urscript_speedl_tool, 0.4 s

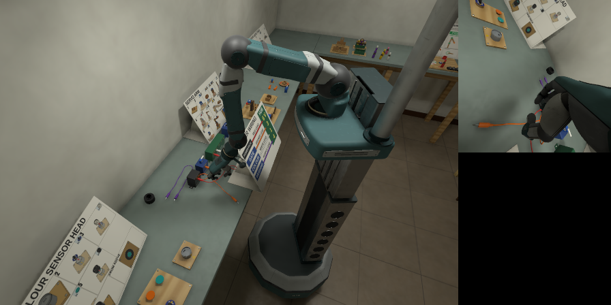R -39 895 754, 16 98 12, -96 18 -19, 14, tips 17 26 106, 17 67 107, 6 44 74. Base. Camera 1043, 0 70 72, 100 0 0

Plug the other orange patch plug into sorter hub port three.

speedl(in_tool([0.044, -0.034, 0.162, -0.38, -0.76, -0.88]), a=5)
rq_move(218)
set_thumb([0.000, 0.000, 0.000])
set_index([0.000, 0.000, 0.000])
set_middle([0.000, 0.000, 0.000])
set_base([0.000, 0.000, 0.000])
